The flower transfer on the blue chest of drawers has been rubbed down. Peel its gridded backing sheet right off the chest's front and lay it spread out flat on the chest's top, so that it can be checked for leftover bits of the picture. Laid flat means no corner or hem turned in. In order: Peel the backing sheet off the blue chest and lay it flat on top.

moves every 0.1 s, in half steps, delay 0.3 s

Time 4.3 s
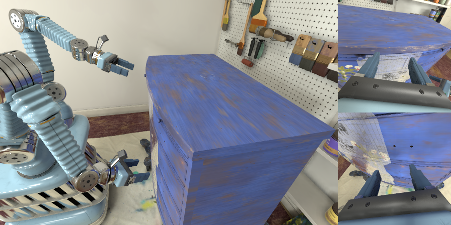C533 R482649365567551553562500422071e426547346 L463571438594533489489500401071e345529483

R497602538509512487500 L521534455501486494500
R498602540509512485500 L521534457502486492500
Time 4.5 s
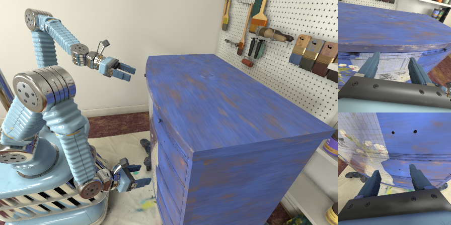C533 R482661368571548552560499420071e439559350 L466574433595532493493500400071e360532490

R496602540509512485500e557630523 L519532457500486492500
R496602542509512485500e544632527 L517532456500486492500
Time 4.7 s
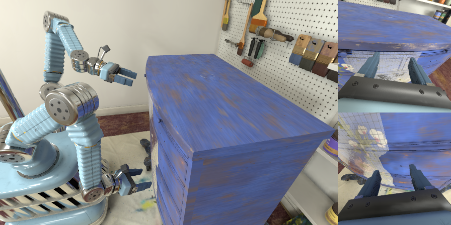C533 R482671372574544551557499418068e448573352 L468578428595530497497500400068e374536492

R496602542509514485500e528630504 L519532457500486492500
R498602540509514485500e511632465 L521532457500484490500
